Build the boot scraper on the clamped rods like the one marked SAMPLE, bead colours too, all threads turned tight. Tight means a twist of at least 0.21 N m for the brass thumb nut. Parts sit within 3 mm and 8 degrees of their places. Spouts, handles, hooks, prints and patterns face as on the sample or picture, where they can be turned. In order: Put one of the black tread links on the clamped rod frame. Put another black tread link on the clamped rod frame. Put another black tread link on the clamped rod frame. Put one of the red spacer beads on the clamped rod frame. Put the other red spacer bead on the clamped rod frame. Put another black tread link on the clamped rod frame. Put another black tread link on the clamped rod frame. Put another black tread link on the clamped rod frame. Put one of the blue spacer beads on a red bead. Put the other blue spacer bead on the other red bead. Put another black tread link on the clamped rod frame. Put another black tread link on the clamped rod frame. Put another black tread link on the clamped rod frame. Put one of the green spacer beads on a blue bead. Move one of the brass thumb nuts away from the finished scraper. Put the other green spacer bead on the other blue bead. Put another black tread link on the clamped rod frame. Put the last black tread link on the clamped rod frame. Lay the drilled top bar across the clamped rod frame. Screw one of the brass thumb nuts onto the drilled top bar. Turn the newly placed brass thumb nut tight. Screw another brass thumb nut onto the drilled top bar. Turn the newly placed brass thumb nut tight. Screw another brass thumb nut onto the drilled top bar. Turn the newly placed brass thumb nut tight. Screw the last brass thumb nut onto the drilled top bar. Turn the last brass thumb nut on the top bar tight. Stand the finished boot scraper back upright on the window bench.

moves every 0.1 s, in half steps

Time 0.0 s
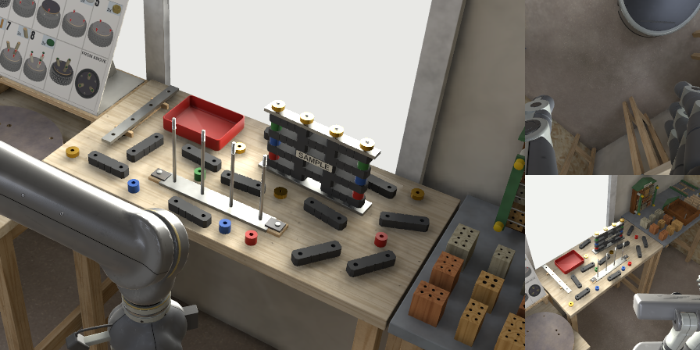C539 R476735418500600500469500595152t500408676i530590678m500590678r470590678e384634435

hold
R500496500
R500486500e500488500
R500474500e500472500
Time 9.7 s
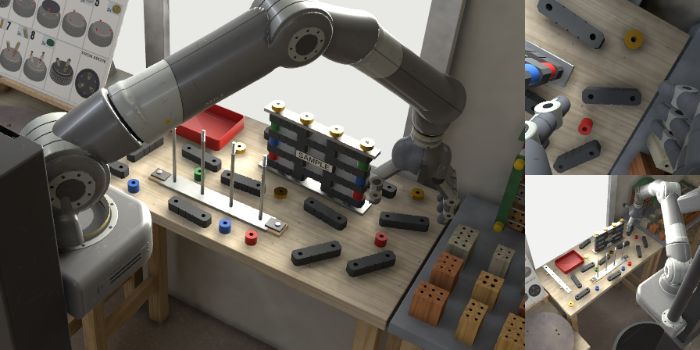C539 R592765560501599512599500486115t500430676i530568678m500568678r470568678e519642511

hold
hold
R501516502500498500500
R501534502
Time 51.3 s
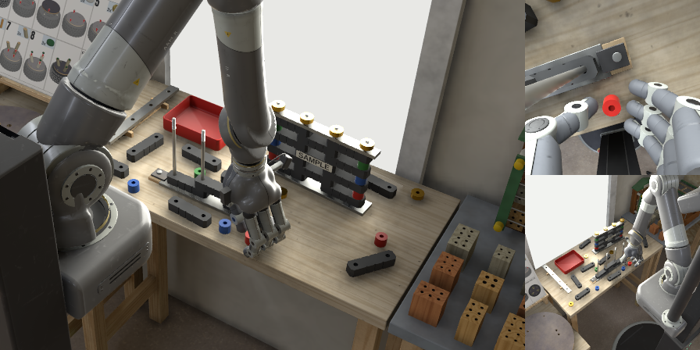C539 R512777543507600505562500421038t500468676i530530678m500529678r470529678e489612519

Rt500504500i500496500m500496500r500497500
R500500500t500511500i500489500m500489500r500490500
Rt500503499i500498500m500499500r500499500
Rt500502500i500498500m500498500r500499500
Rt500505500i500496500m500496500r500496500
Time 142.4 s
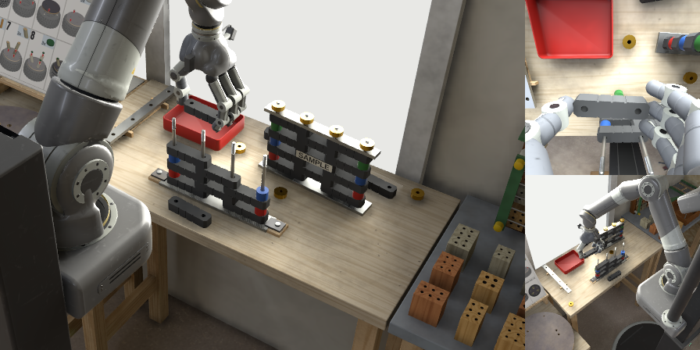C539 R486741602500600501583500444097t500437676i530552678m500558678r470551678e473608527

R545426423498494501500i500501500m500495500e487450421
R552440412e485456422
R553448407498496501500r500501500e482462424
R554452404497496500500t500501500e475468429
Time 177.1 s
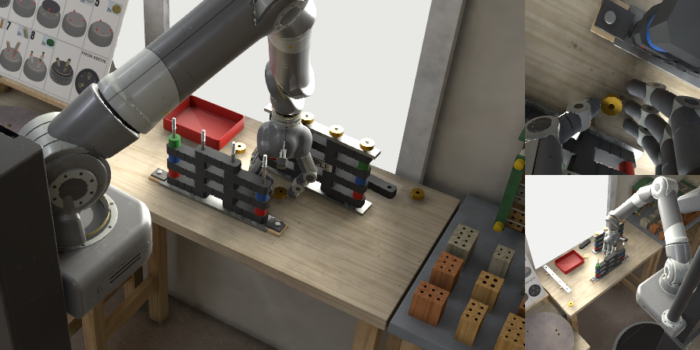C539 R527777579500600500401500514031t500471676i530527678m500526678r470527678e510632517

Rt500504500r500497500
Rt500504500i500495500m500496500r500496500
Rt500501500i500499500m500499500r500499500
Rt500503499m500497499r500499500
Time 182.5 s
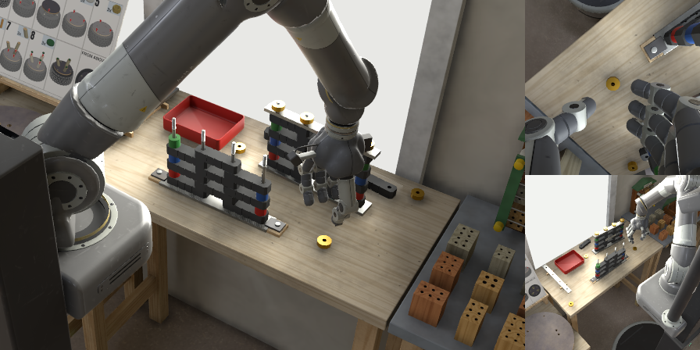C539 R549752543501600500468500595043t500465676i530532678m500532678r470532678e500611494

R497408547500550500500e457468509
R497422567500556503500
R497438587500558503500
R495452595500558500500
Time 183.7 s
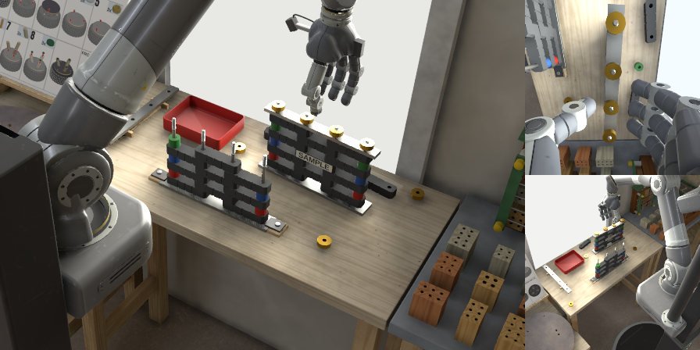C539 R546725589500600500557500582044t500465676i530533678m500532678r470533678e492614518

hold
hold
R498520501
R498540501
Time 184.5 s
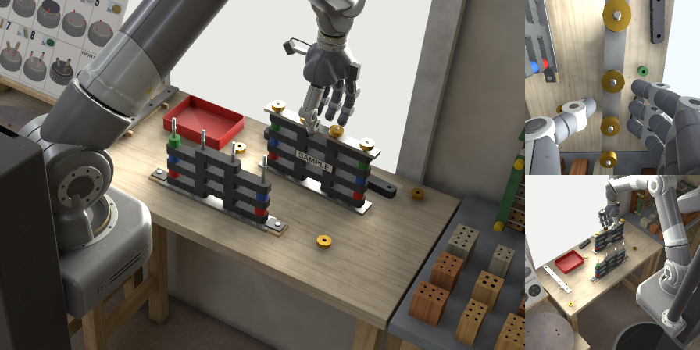C539 R546740589500600500557500582044t500465676i530533678m500532678r470533678e496619521

R500540500
R500526500
R500510500
hold
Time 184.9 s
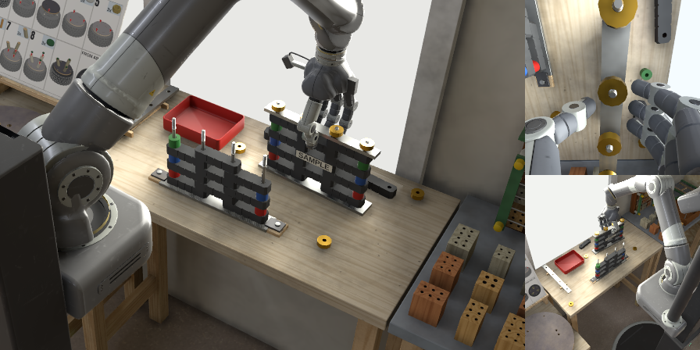C539 R546746589500600500557500582044t500465676i530533678m500532678r470533678e498622523

R500500500
hold
Rt500504500i500496500m500496500r500496500
Rt500512500i500488500m500488500r500488500
Ri500488500m500488500r500488500
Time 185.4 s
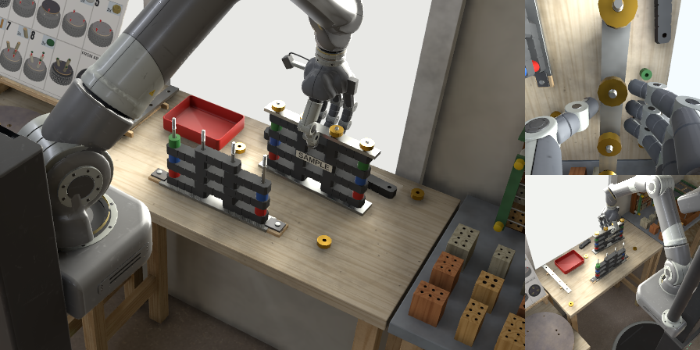C539 R546746589500600500557500582031t500471676i530526678m500525678r470526678e498622523

Rt500512500i500488500m500488500r500488500
Rt500511500i500490500m500494500r500490500
Rt500501500i500499500m500494500r500499500
Rt500504498i500497498m500498499r500497498
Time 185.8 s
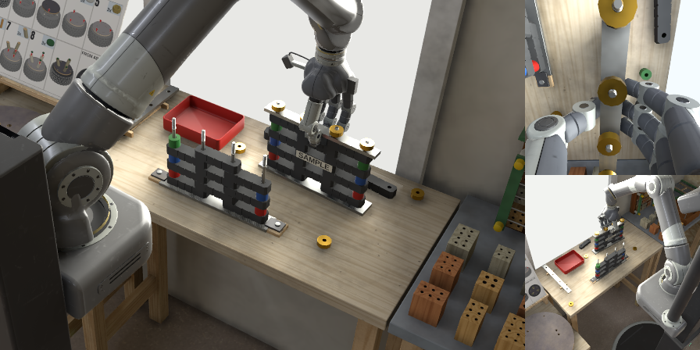C539 R546746589500600500557500582016t500477677i530520679m500516678r470520679e497622523

Rt500513495i500492497m500494498r500493497
Rt500521491i500487496m500491496r500488496
Rt500523489i500486495m500490495r500487495
Rt500523490i500486495m500490496r500486495
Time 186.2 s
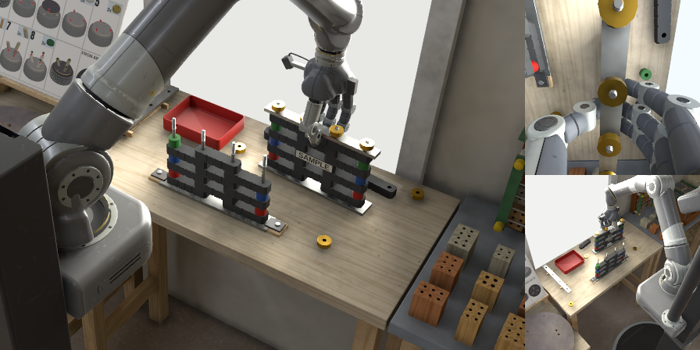C539 R546746589500600501557499582011t500480675i530519678m500514676r470519678e498622523

hold
R499496498
R499490498m500492497
R500484500
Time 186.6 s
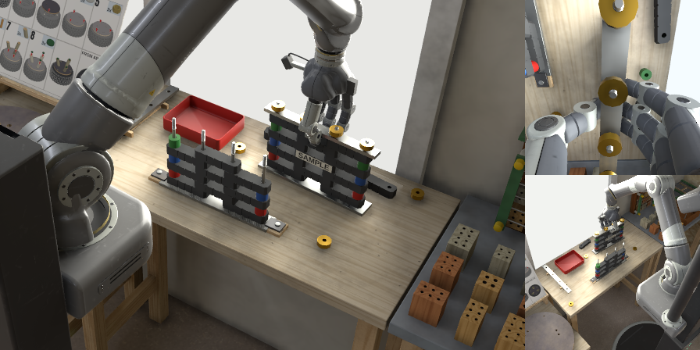C539 R546746589500600501557499582011t500480675i530519678m500514677r470519678e497621522

R500478500
R499474498
R496474491502498499500
R491476484503500498500
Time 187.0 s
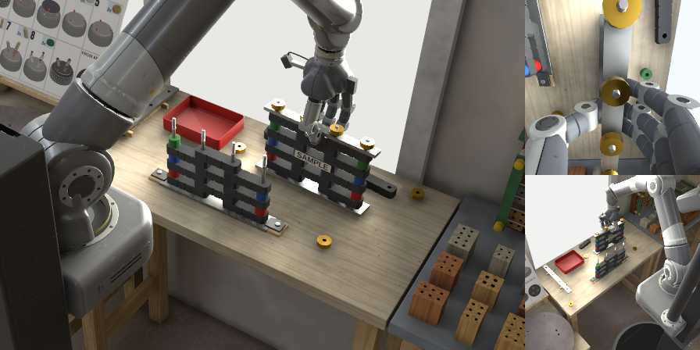C539 R545745588501600502556498583010t500481675i530520679m500514677r470520679e497620521

R489480481505500496500
R487468479505500496500
R487468479505500496500
R489476481505500496500
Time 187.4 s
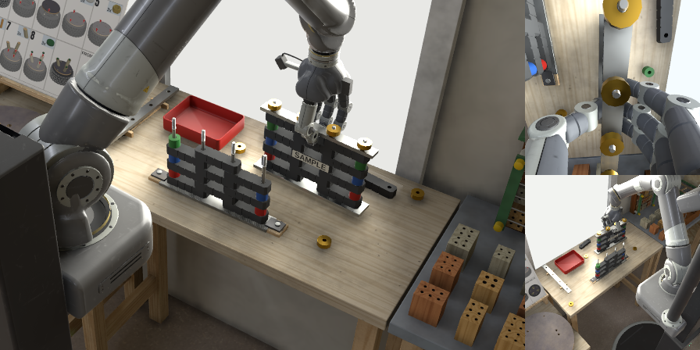C539 R543742584504600506556493582010t500481675i530520679m500514677r470520679e494615517

R491492487
R496498495
R500500500e512508499
R500498500e512508499
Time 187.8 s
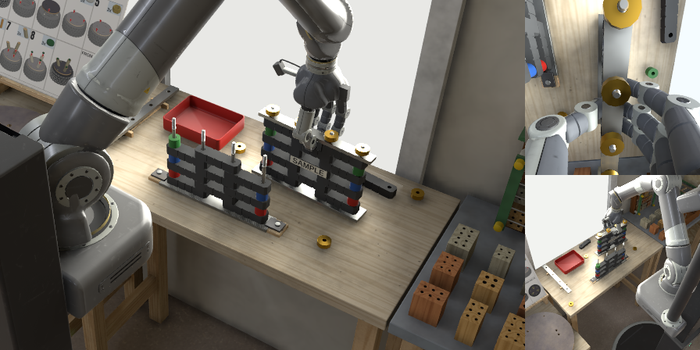C539 R543746584504600506556493582010t500481675i530520679m500515677r470520679e494615516

R498492497e503502500
R498488497502500499500e500498500
R498488497e500498500
Re498500501
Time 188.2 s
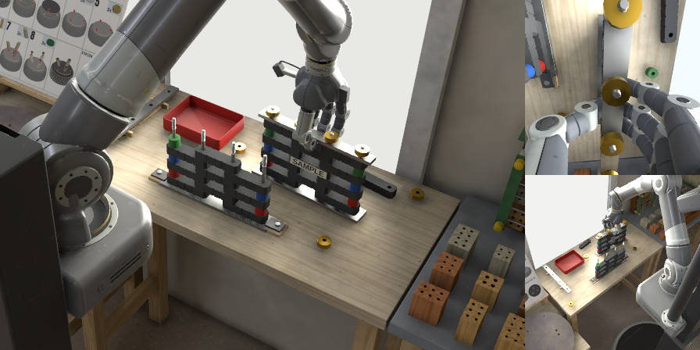C539 R542746583504600506556492582010t500481675i530520679m500514677r470520679e495615516

hold
hold
R499502498t500516493i500489496m500492497r500489496
Rt500505498i500496499m500497499r500496499
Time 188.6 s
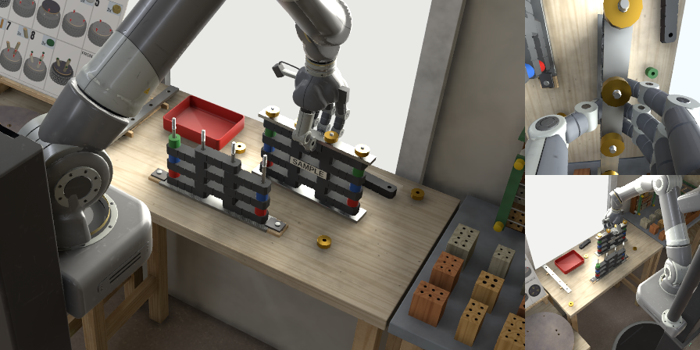C539 R542746583504600507556492582010t500481675i530520679m500514677r470520679e495615516

R499500498t500499500i500501500m500501500r500501500
Rt500498500i500502500m500503500r500502500
Rt500497500i500504500m500504500r500504500
Rt500497500i500505500m500505500r500505500
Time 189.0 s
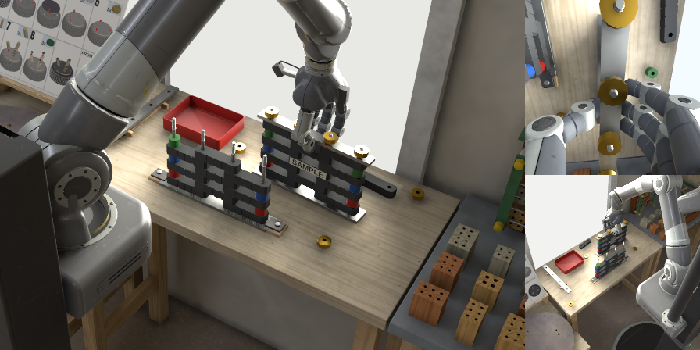C539 R542746583505600507556492582018t500476676i530523679m500517677r470522679e495615516

Rt500489500i500511500m500514501r500511500
Rt500486499i500510499m500514500r500510499
Rt500486499m500511500
Rt500495500
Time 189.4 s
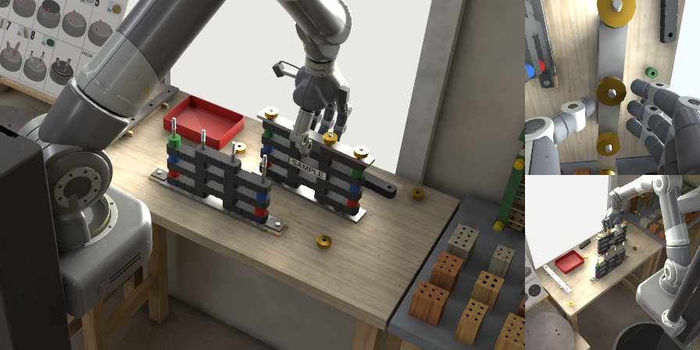C539 R542746583504600507556492582045t500463675i530533678m500531678r470532678e495615516

hold
Rt500503500
R499496498t500502500
R499474498
R500446500
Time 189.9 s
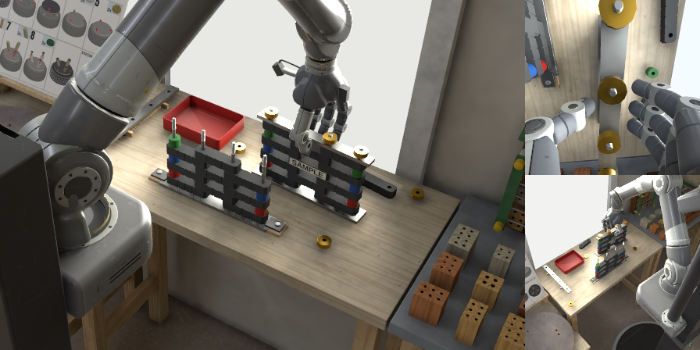C539 R542744583504600506556492582045t500464675i530533678m500532678r470533678e494614515

R500422500
R500416500
R500446500
hold
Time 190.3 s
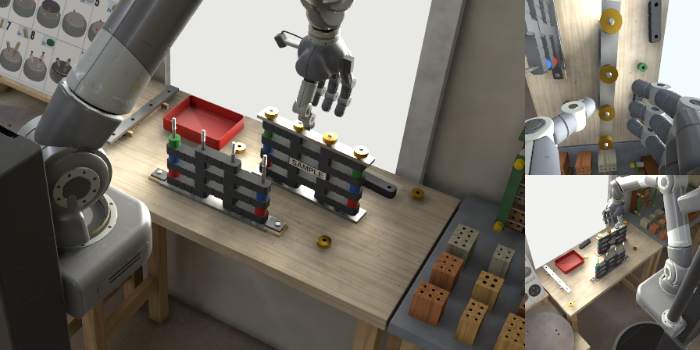C539 R542728583504600507556492582045t500464675i530533678m500532678r470533678e489608511

hold
hold
R511500529498498501500t500503500i500496500m500497500r500496500
R525502558497496502500i500498500m500499500r500499500
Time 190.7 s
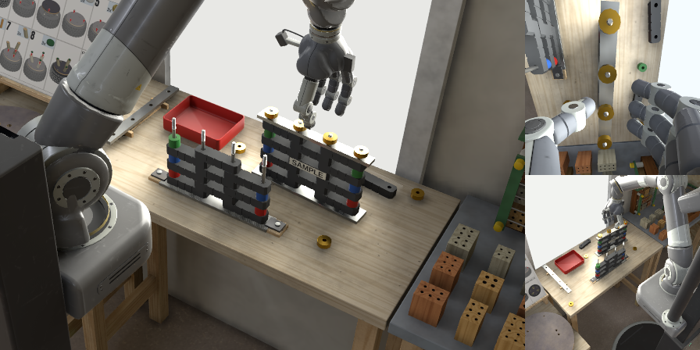C539 R543728585504600506556493583044t500465675i530533678m500532678r470532678e490610513

R535512581494494505500t500510498i500495499m500495499r500495499
R539518590492492503500t500501500i500499500m500499500r500499500
R535538581494492502500t500508498i500495499m500496499r500495499
R527564564497494502500t500500501i500500501m500501501r500500501
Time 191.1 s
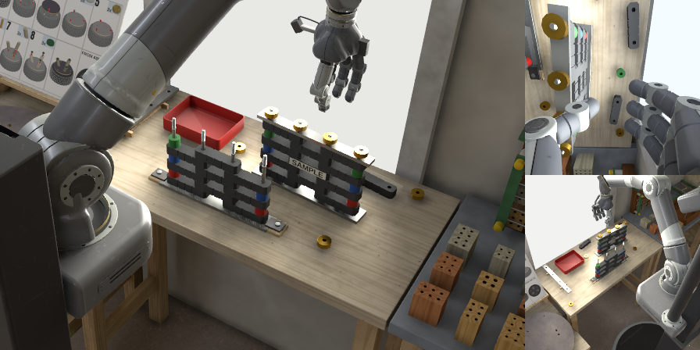C539 R551733604500600501551499586035t500470675i530529678m500529677r470529677e498626528

R517588537498496501500t500498501
R507602512m500501501
R500600500
R500592497
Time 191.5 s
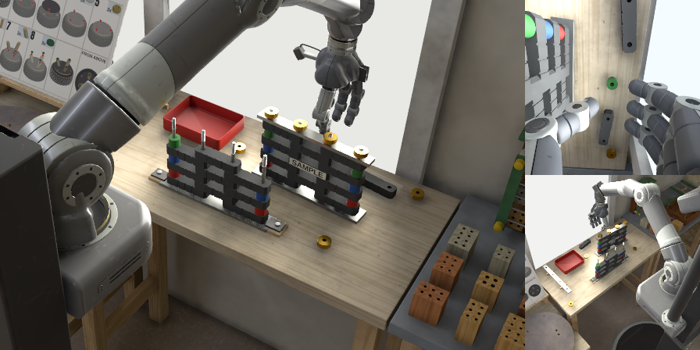C539 R553754609499600499550501587037t500469676i530529678m500530678r470529678e503641536

R500574497
R499554498
R499528498
hold
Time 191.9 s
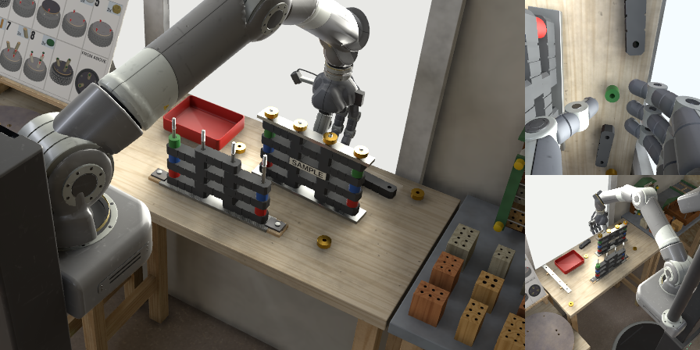C539 R553767608500600500550500587037t500469676i530529678m500529678r470530678e505647538

hold
R500500500
R500502500
R500516500
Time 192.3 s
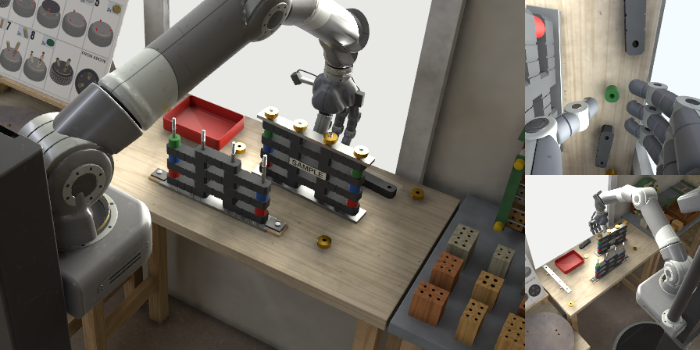C539 R553767608500600500550500587037t500469676i530529678m500529678r470530678e505647538

R502532499
R500540500
R500536500
R500528500
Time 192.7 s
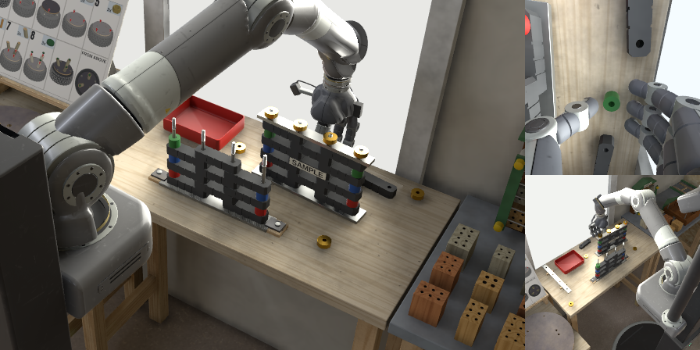C539 R553774608500600500550500587037t500469676i530529678m500529678r470530678e507652539

R500518500
R500508500
hold
hold
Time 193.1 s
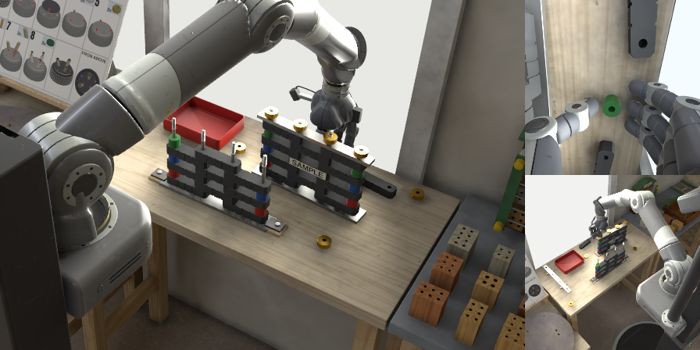C539 R553777608500600500550500587037t500469676i530529678m500529678r470530678e507654540

R500500500
Rt500503500i500496500m500497500r500496500
Rt500510500i500494500m500489500r500489500
Rt500510500i500494500r500494500
Rt500504500i500494500m500495500r500494500
Rt500504500i500494500m500497500r500496500
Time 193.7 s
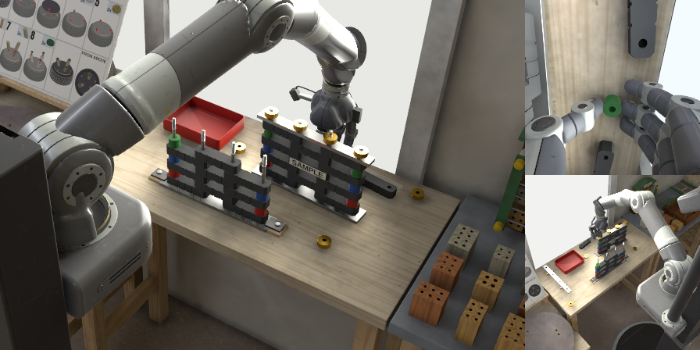C539 R553777608500600500550500587021t500476676i530523679m500521678r470522678e507654540

Rt500503499i500498499m500498499r500497499
Rt500507497i500498498m500495498r500496498
Rt500509496i500497498m500494497r500496498
R500496500
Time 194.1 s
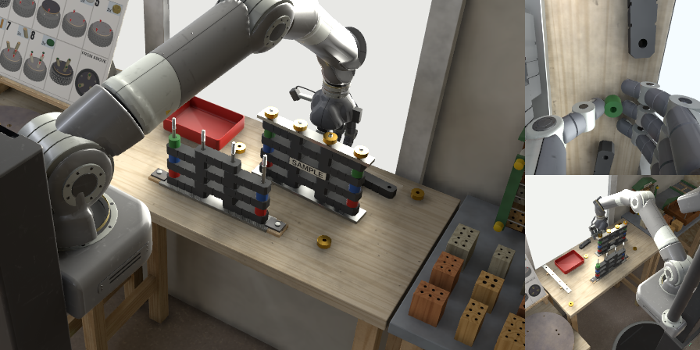C539 R553777608500600500550500587019t500479675i530519677m500521678r470517677e507654540

R500470500t500508497i500497499m500491497r500497499e500482490
R500436500500502500500e495462484
R502406499t500506499
R500392500i500499500
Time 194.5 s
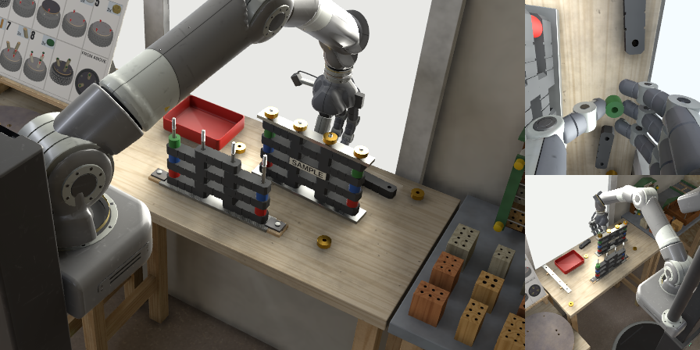C539 R554764608500600500551499586018t500480674i530517676m500522678r470515676e506646537

R498386501498502501500
R500386500498504501500t500507498m500489497r500499500
R500386500
R496390495500502500500
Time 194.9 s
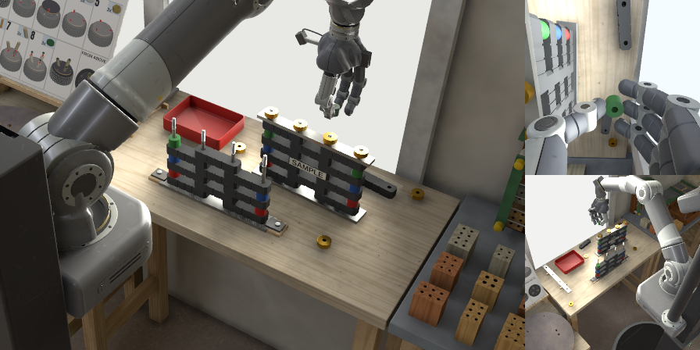C539 R553739608500600500552500585018t500481675i530516676m500522678r470514676e500633533

R479412471498504501500
R459440443498504501500t500505498m500489497
R443470423500504500500
R435492411t500504499
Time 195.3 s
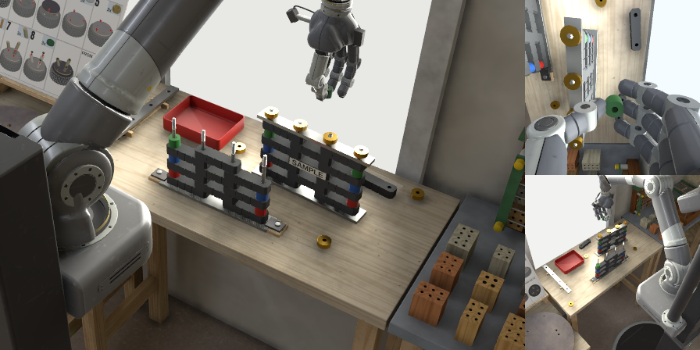C539 R545725597501600501555499584018t500481675i530516676m500522679r470514676e492617523

R431504409498502501500m500490497r500501501e460436435
R431506409498504501500
R433504408
R433504408500502503500
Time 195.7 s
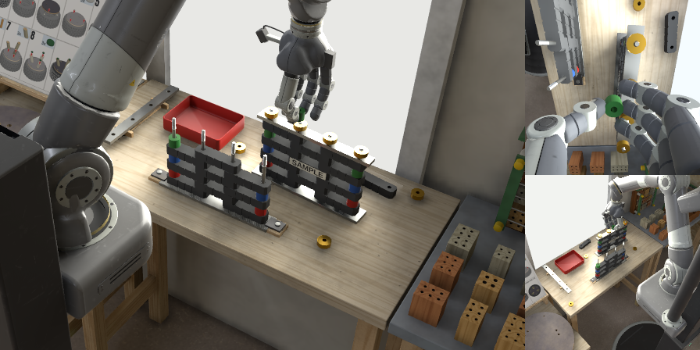C539 R530726577501600501556499583018t500480675i530516676m500522678r470515677e481603508

R437506414t500504499i500501501
R443506423497502502500
R457512442m500492498
R470520462498502501500t500504499m500493498
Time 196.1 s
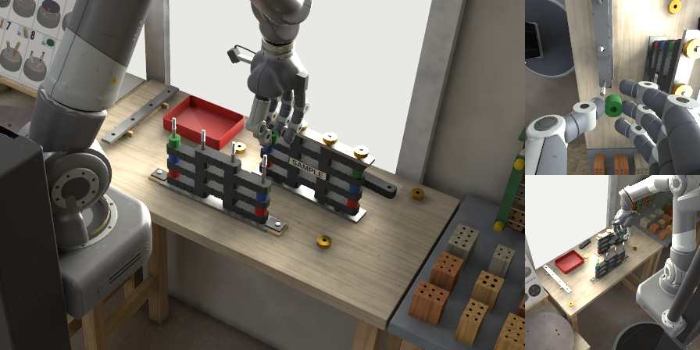C539 R518727560500600500557499582019t500479676i530517677m500521678r470515677e471596499

R487516482t500503499i500501500r500501500
hold
R499500498t500502499m500494498
Rm500493498
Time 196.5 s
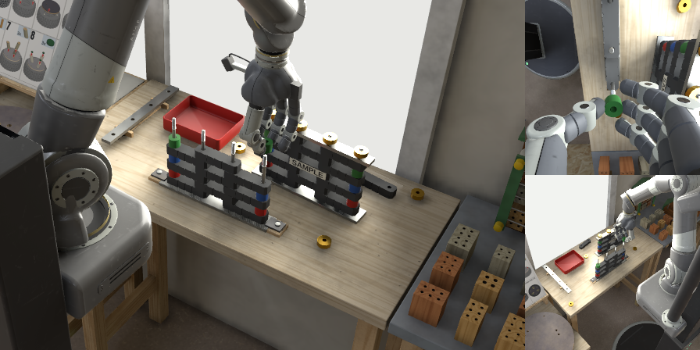C539 R516730558500600500558500582019t500479676i530518677m500521679r470516677e470595499

R500500500t500503499m500492498
R500508500502500499500t500505499i500499500
R499514498505500496500r500499500
R499514498
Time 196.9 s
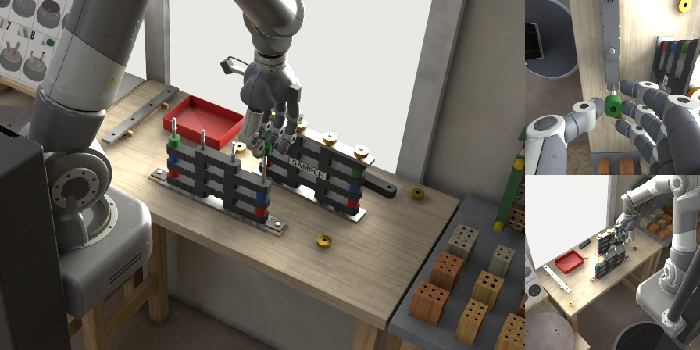C539 R516731557501600502558498582019t500479676i530517677m500521679r470516677e470595499

R500512500m500493498
R500514500t500504499i500501500r500501500
R500512500t500503499m500494498
R500508500t500502499
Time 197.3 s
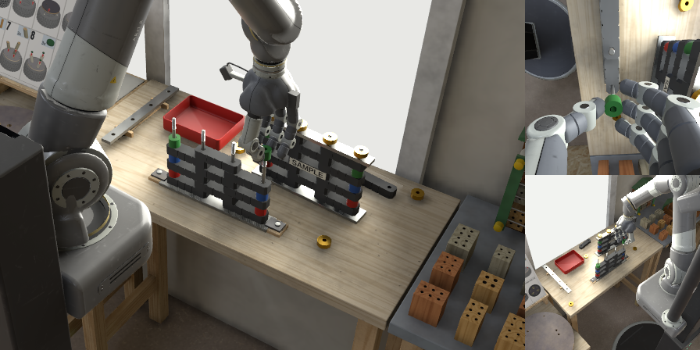C539 R516734557502600502558497581019t500479676i530518677m500521679r470516677e472596499

R500502500t500501499
hold
Rt500503499
R499502498t500506498i500499500m500493497r500499500
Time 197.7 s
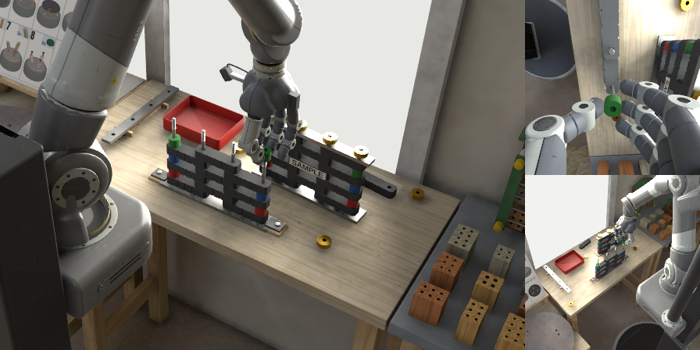C539 R516734557502600502558497582020t500478676i530518677m500521679r470516677e472596500

R499520498m500492498
R500544500t500506498
R500556500
R500556500t500504499m500492498
